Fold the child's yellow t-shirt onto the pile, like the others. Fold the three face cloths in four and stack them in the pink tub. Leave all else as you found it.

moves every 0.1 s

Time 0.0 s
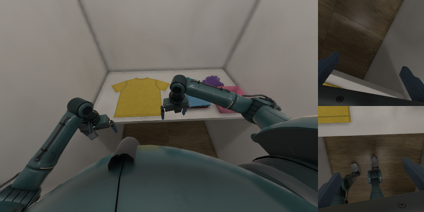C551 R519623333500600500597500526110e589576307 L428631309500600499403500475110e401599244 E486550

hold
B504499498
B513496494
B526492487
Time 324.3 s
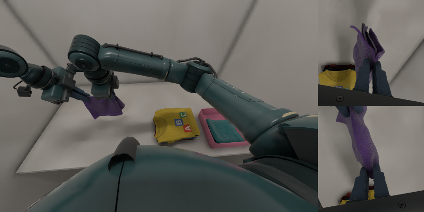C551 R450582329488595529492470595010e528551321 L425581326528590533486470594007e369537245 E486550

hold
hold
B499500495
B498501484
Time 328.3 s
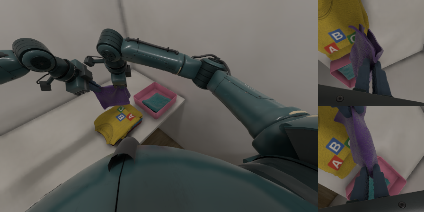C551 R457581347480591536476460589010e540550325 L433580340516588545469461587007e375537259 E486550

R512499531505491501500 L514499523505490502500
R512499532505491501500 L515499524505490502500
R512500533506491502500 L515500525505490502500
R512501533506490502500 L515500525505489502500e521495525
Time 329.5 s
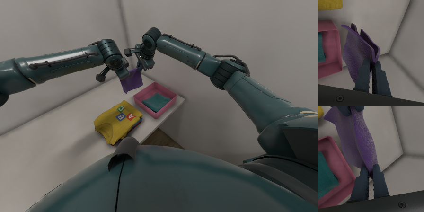C551 R470583387459581542449442563009e556552326 L452582371484578561441443557007e404537288 E486550

R509504525505493501500 L512504519504492502500
R508504522504493501500 L511504518504492501500
R507503519504494500500 L510503516503493501500
R506502517504495500500 L509503514503494501500
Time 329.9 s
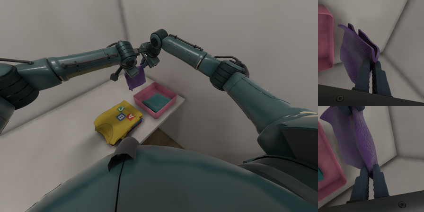C551 R474585397454578542444438555009e555553325 L457584379475574562436439547007e416538293 E486550

R504502514503496501500 L507502511502495501500
R504502511502497501500 L505502508502497501500
R502501506502498500500 L502501505501498501500
hold
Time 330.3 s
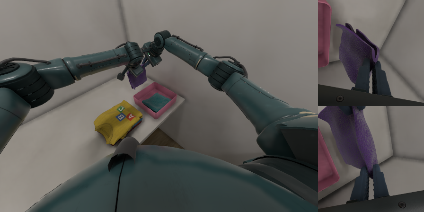C551 R475586401451577542442436551009e554553325 L459585383471572563435437542007e422539295 E486550

hold
hold
hold
hold
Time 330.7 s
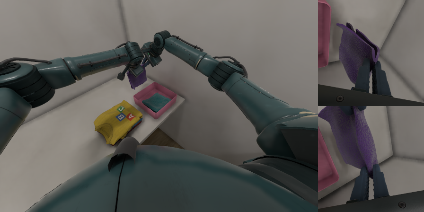C551 R475586401451577542442436550009e554553325 L459585383470572562435437542007e422539296 E486550

hold
hold
hold
hold
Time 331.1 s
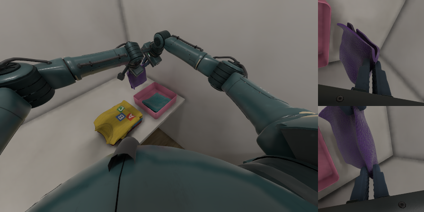C551 R475586401451577542442436550009e554553325 L459585383470572563435437542007e422539295 E486550

R500508501 L500508500
R500516501 L500516500
R500520500 L501520500501500500500
R501518500501500501500 L501517500e501506500
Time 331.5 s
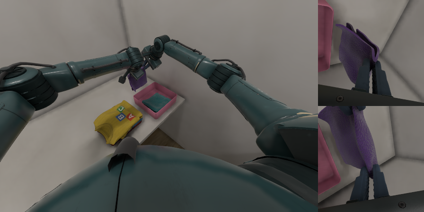C551 R475591402451577542442436550009e554555325 L459590383470572563435437542007e423542295 E486550

R501517499 L501517498501500501500
R501516499 L501516499
R501514500e502503498 L501515499
R502513499501499500500 L501513498
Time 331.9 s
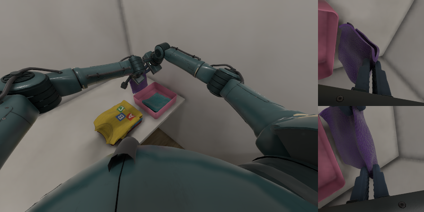C551 R475598401451576542443435550009e555559324 L459597383470571563436436542007e424545295 E486550

R505513496501499501500 L504512496501499501500
R508512494501500501500 L508512494
R512510491502500501500 L512510490501500501500
R515510487502500501500 L514509486501500501500
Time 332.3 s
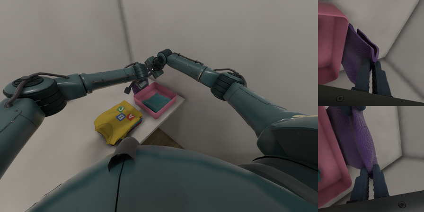C551 R479603399450575543443433549009e560562323 L463602380469570564436434541007e425548295 E486550

R516509486 L516509485501499501500
R517508486501500501500 L517509486501499501500
R516507487 L516508486501500502500
R516507487502499501500 L515507486501500502500
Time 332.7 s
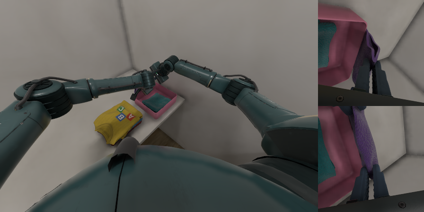C551 R486607393449573545445432548009e571566319 L470606374467569565437433539007e428551296 E486550

R515507487502499502500 L514506487501499501500
R515507487 L515506487501499501500
R515506488501500501500 L514506488e509502501
R514506488501500501500 L514507487501500501500e509501501
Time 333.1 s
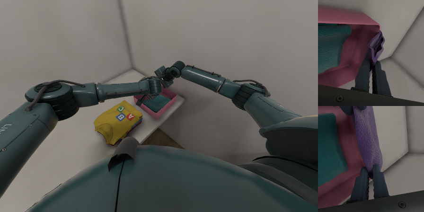C551 R492609387447571546446430546009e580568316 L476609369466567566438431538007e432552296 E486550

R513508489 L513508488
R513508490 L513509489
R513509490 L512509490
R512509490 L511509490
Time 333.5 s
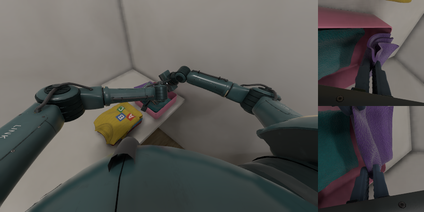C551 R498613382446571546446429546009e587569312 L481612364466567566439431538007e435554296 E486550

R511510490 L511510490
R510510491 L511510490
R510510492 L510510491
R510509492 L509509492
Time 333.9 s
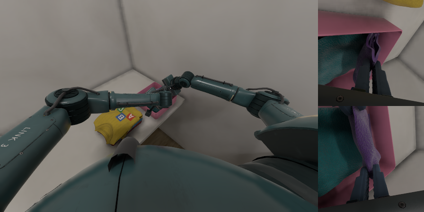C551 R502617378446571546446429546009e592570309 L486616360465567566439431538007e439557296 E486550

R509510493 L508509492
R508510493 L508509492
R508509493 L508509493
R508509494 L507509494
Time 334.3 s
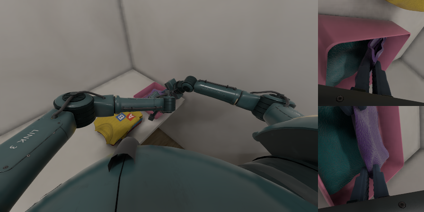C551 R506621375446571546446429546009e595571306 L490620357465567566439431538007e442560295 E486550

R507508495 L507509494
R506508495 L506508495
R505507496 L505507495
R505506496 L504506495
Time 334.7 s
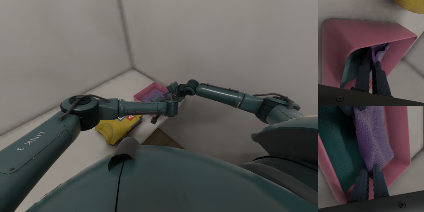C551 R508624373446571546446429546009e597572304 L492624355465566566439430538007e444563294 E486550

R503504498 L503504497
hold
hold
hold
hold
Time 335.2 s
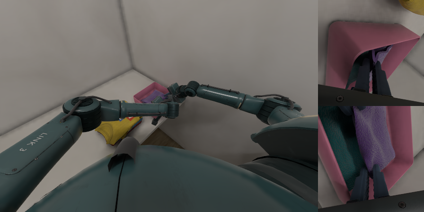C551 R509626373446571546446430546009e598572303 L493625354465566566439431538007e445563294 E486550

R500499501501500500510 L498498501500500500508
R499498501501500500513 L497497501500500500515
R498497501 L497497502
R497497502500500500504 L498497502501500500505
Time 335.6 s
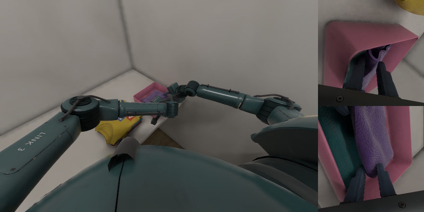C551 R509625373446571546446429546022e598572303 L492624354465566566439431538022e444563294 E486550

R498497502 L498497501
R499498501 L499498501500500500500
L499499501
L500499500
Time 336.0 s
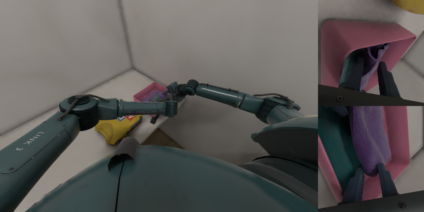C551 R508624374446571546446429546026e597572304 L491623355465566567439430537026e443562294 E486550

R502497498 L501497497
R504493496 L503494494e501494502
R507490494 L505491491
R508489493 L506490490
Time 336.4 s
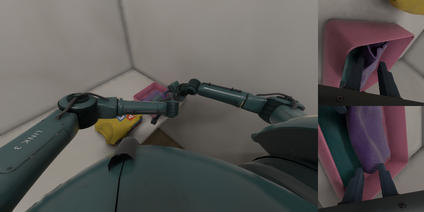C551 R510621372446571546446429546026e599571303 L493621352465566567439430537026e443561295 E486550

R508489493 L505489490
R507488493499500500500 L505489490500500500503
R505487494497500498500 L504488492498500498500
R501487495495501495504 L504488494495500496500
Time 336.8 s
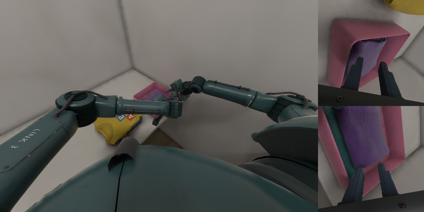C551 R513616369447572545446431547026e603567302 L495616348466567566438431538029e443559295 E486550

R498486496494501494500 L501487496494500496500
R496486496493501494503 L500487496495501496503
R496486496493501494500 L499487496495501495500
R495486495493501494500 L499486496495501495500
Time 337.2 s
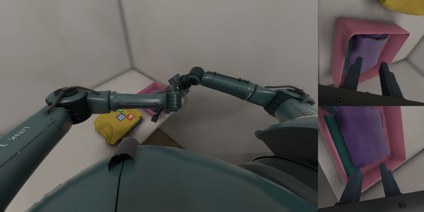C551 R512610368455580539441440554032e600564306 L495610347472574561434439544032e439556296 E486550

R494486495494502496500 L496486495494500496500
R493485496495503497500 L493486494494500497500
R491485496495503497500 L489486494494500497500
R489485496495503497503 L486485493494500497503
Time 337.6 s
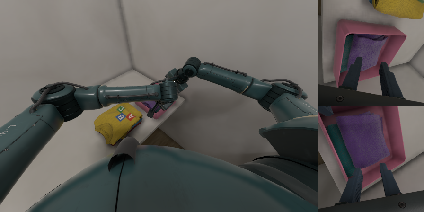C551 R509604366461586534439449561032e595562310 L492604344476581554431447549032e433554296 E486550

R488485497495504497500 L482485491494500497500e477490498
R486484497495504497500 L479485490494500496500
R484485497495503497500 L476486489494500496500
R483485497495503497500 L473485489494500497500
